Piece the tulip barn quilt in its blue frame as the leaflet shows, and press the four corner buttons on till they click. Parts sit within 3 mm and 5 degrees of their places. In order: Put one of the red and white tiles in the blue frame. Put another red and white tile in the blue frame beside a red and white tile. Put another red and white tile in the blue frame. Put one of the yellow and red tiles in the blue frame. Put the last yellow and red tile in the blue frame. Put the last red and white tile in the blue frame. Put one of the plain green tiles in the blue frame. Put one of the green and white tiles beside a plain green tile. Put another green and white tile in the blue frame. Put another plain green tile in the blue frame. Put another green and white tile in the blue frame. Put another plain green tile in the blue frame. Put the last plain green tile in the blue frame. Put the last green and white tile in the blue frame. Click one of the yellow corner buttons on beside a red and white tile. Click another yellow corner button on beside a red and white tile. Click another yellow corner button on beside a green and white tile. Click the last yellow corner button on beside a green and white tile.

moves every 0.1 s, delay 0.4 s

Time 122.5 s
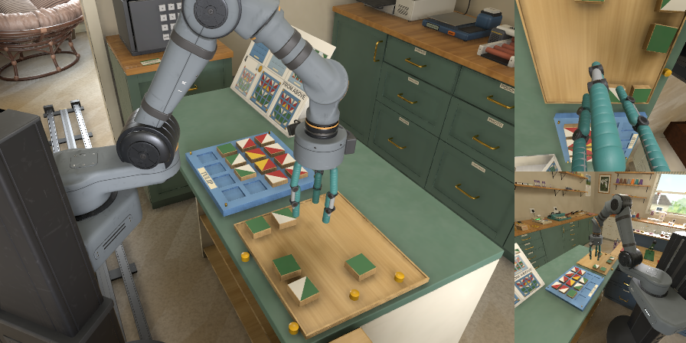C536 R532649419499600501471500404061e484542420

R520509473
R512510485
R506507494
R502504499
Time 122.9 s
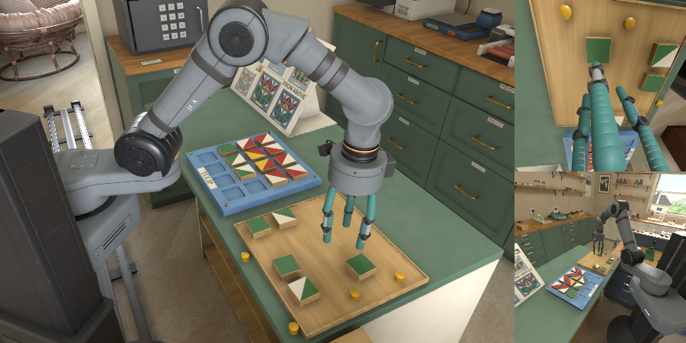C536 R546650401499600500473500404061e495549408

hold
hold
hold
hold
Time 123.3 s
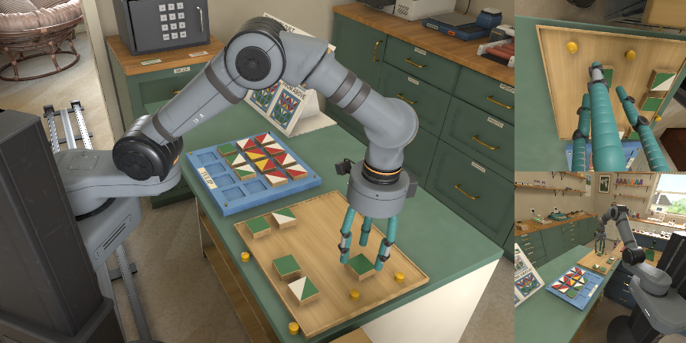C536 R552654393499600501473500404061e501555402

R500504500
R500508500500499500500
R500511501
R500512501
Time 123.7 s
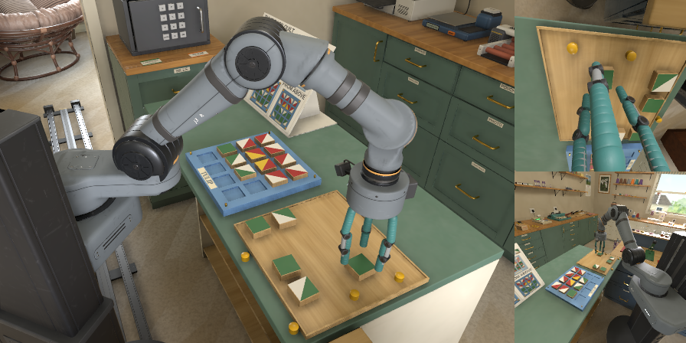C536 R552654393500600500473500404061e501555403

R500508500
R500503500
R500501500
hold
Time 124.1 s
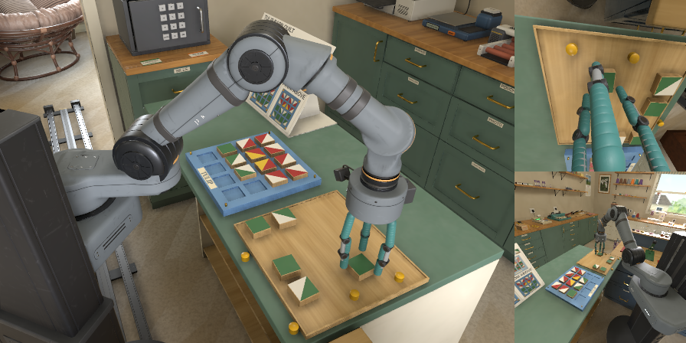C536 R552658393500600500474500404061e502556402

R500500500500500500483
hold
hold
hold
hold
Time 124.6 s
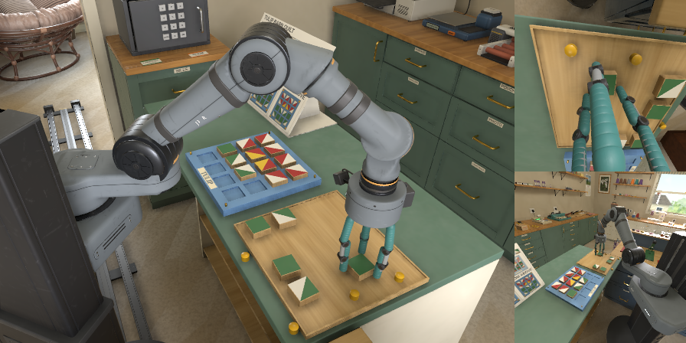C536 R552659393500600500474500404061e503557402

hold
R500498500
R500489500
R499480501
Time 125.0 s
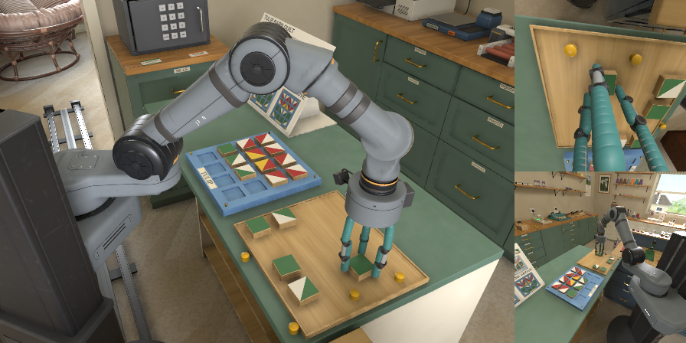C536 R552659393500600500474500404054e502557402

R496480505
R491485511
R483489521
R475492530499501500500
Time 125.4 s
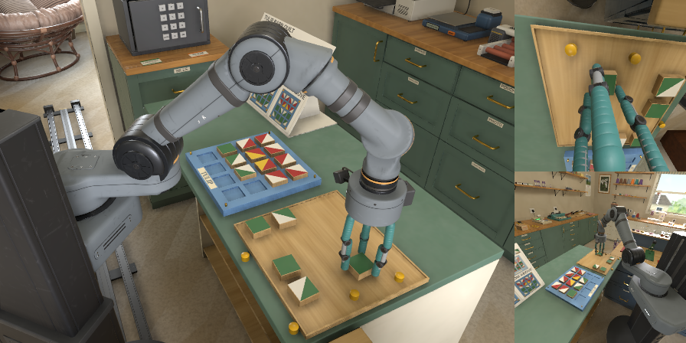C536 R552657393500600500474500404054e502556403

R469495537
R467497541500501501500
R467499541e478486522
R467500540500501502500e478488521
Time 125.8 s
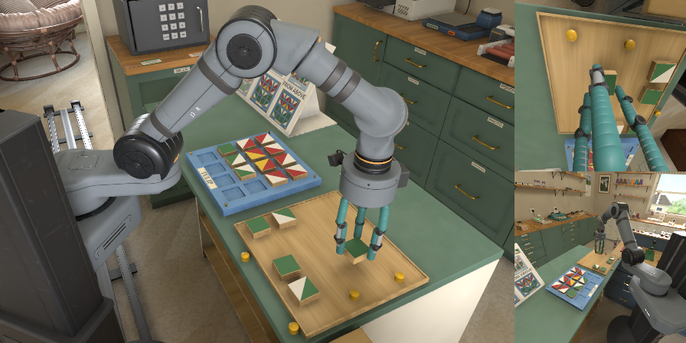C536 R548650398500600500474501404054e496550406

R466500540501501501500
R466499541501501501500
R466499542500501501500
R467500541500501501500
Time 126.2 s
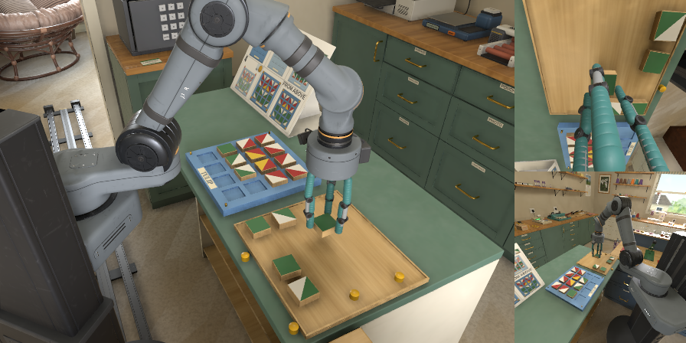C536 R534649415501600499472500404054e485542418

R467501541
R467501540
R469502538500501501500
R473503534
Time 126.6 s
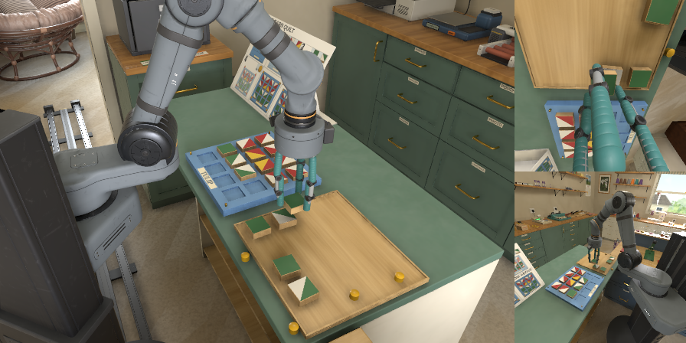C536 R519649433501600500470500404054e474538428

R480505524
R487506515
R495505507
R499503502501501500500
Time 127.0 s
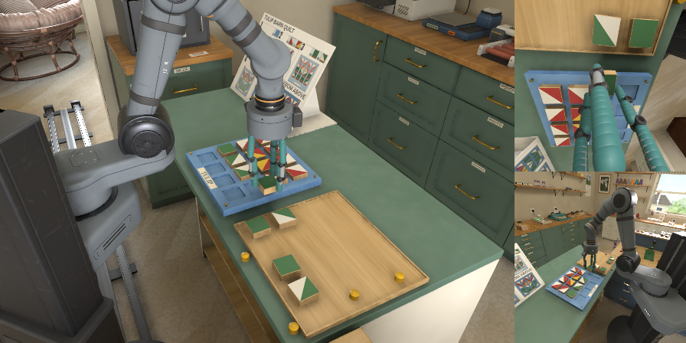C536 R505649451500600499469500405054e464536438

hold
R500500499
hold
hold
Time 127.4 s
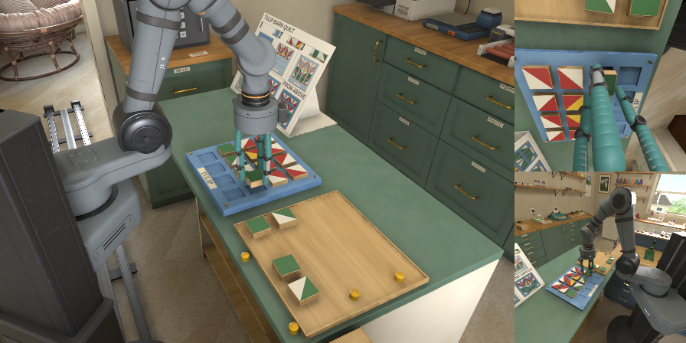C536 R499652458500600499469499405054e462536443

R500506500500498500500
R499511500500497500500
R499510500
R500506500
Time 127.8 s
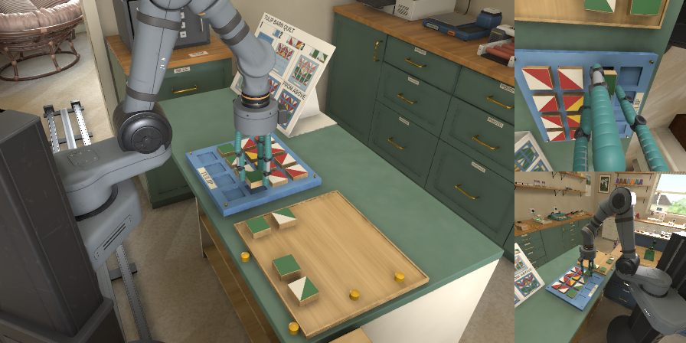C536 R499652458500600500468500405054e462536443

R500504500
R500503500
hold
R500501500
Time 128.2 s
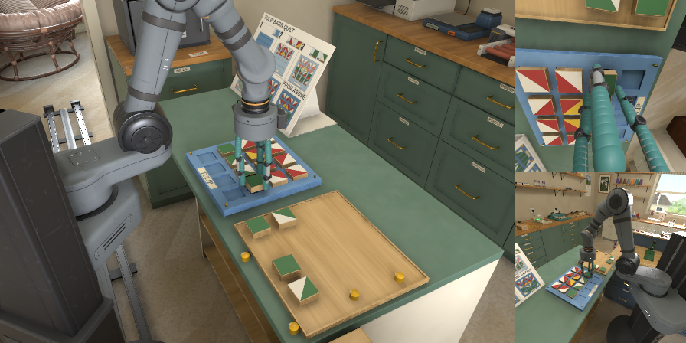C536 R499656458500600500471500404054e464537444

hold
hold
hold
R500501500
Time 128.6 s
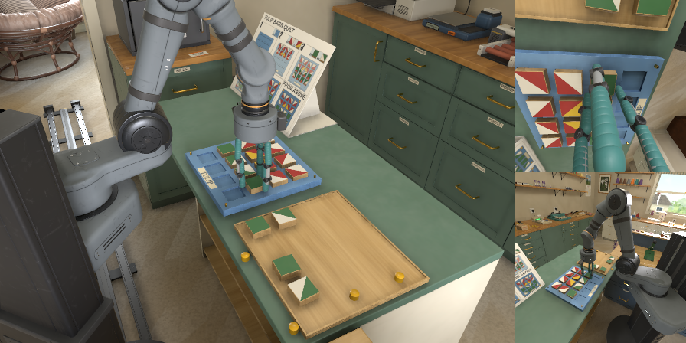C536 R499657458500600500471500404054e465537444

R500502500
hold
R500501500500500500510
R500500500500500500507
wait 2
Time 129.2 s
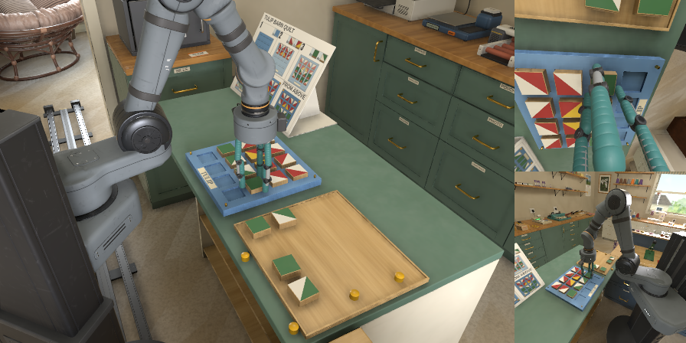C536 R499657458500600500471500404054e466537445

R500499500
R500490500
R500481499
R501482494
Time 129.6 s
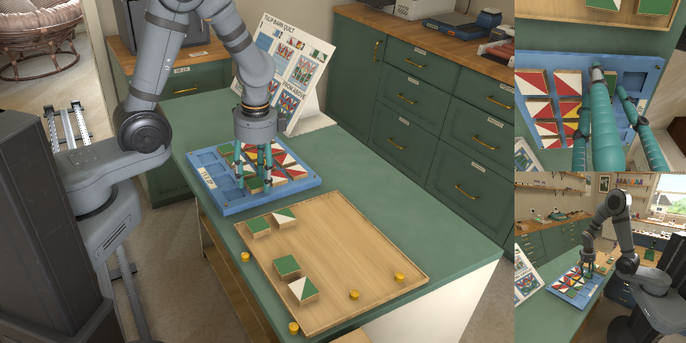C536 R499658458500600500471500404061e466537445

R504489486
R509494474
R512496462
R513497454
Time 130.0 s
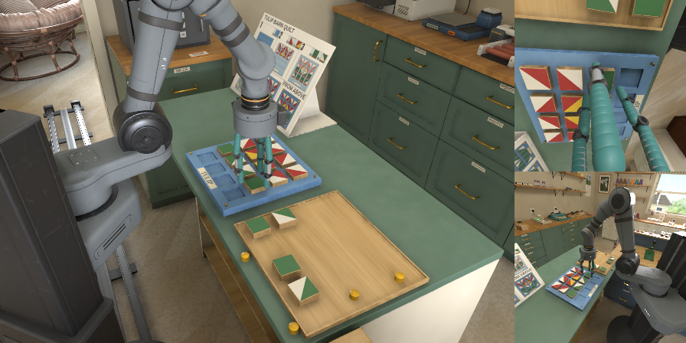C536 R499652458500600500471500404061e462536443

R513498450
R514500450
R515500450
R515500449
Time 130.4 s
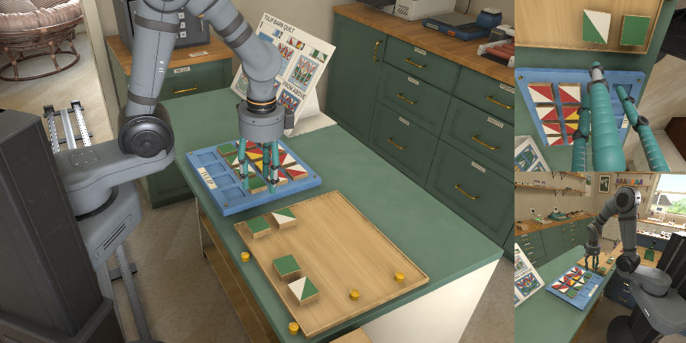C536 R503649445500600500471500404061e462535436

R515500449
R514500450
R514500450
R515501449
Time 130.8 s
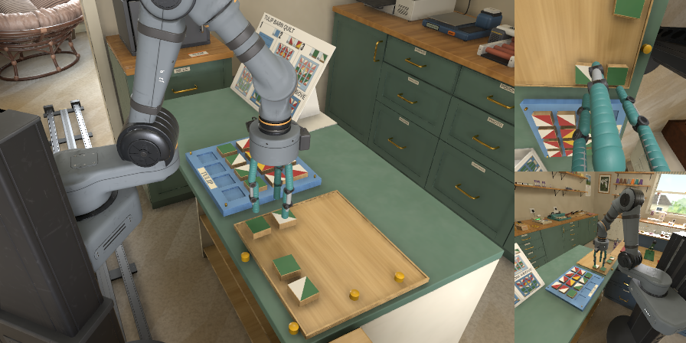C536 R509649423500600501471501404061e466535424

R514502450
R514504453
R512506458
R509509470
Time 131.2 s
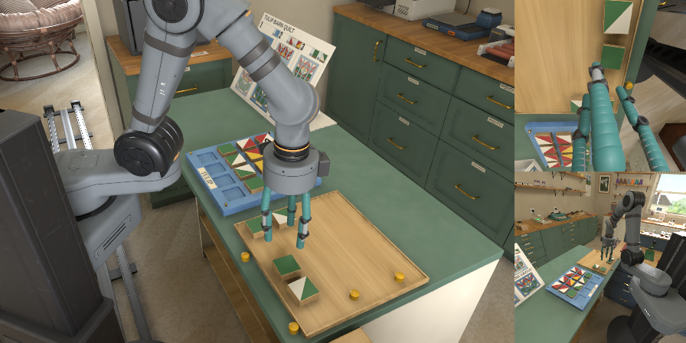C536 R515649401500600501471501404061e472536411

R505510482
R503507493
R501504498
hold
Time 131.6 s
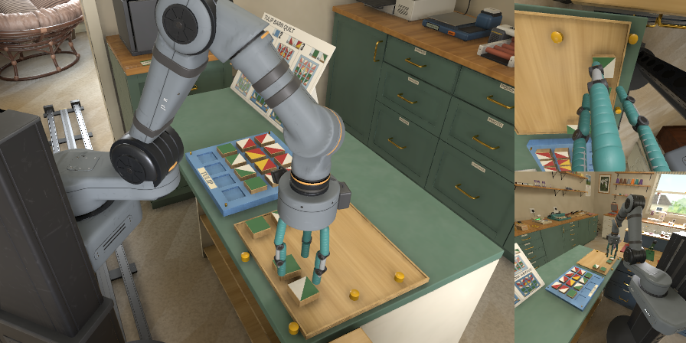C536 R521651381499600501471501404061e479539398

hold
hold
hold
R500504501500499500500
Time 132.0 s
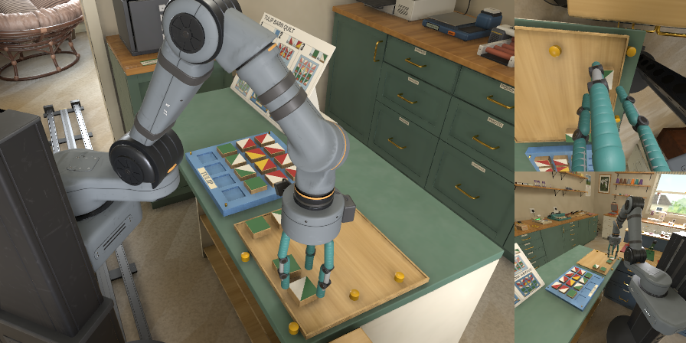C536 R522654378500600500471500404061e482541395

R499508501
R499511501
R500511500
R500508500
R500504500
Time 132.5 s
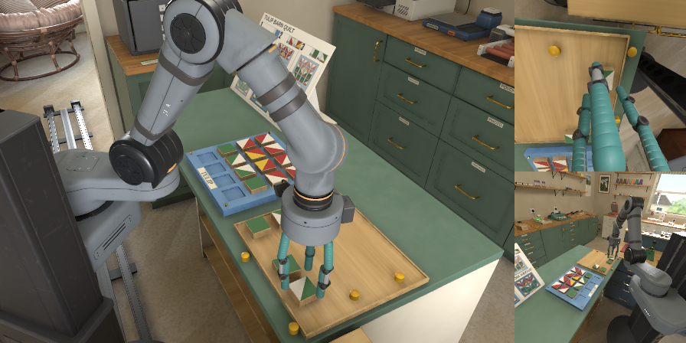C536 R522655378500600500472500404061e482542395

hold
hold
R500500500500500500484
hold
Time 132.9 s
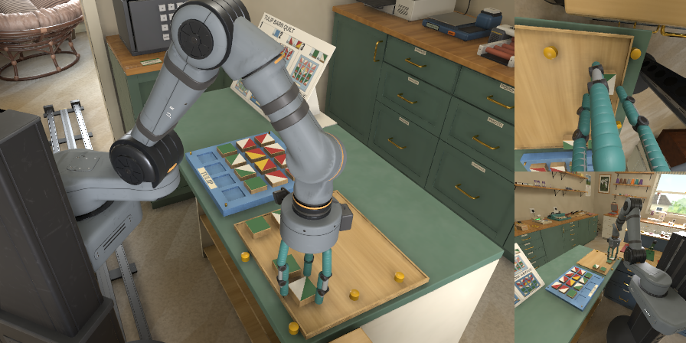C536 R521659378500600500472500404061e484543394

hold
hold
hold
hold
R500498500
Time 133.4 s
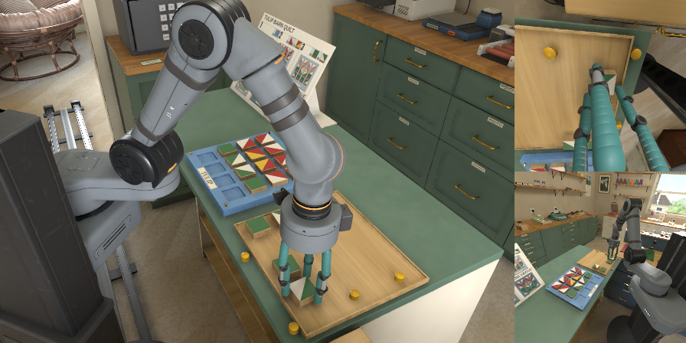C536 R521659378500600500472500404056e485543394

R500489500
R500480501
R497480506
R494485512
